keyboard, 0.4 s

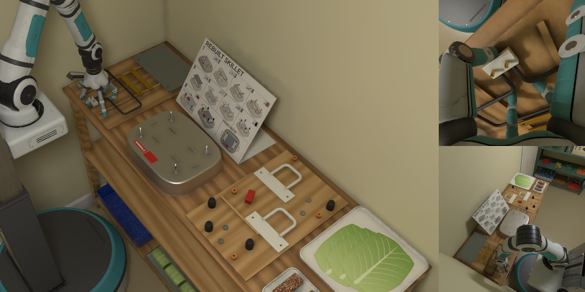R -437 1530 1586, 0 100 0, 78 0 63, 78, tips 0 -46 147, 104 -34 137, 26 38 146, -27 39 147, -103 -34 137. Base. Camera 1556, 3 75 66, 100 -4 0

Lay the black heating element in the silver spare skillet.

> r4 x15 index -7 2 4 middle 2 0 0 ring 0 -1 -1 little 3 1 2
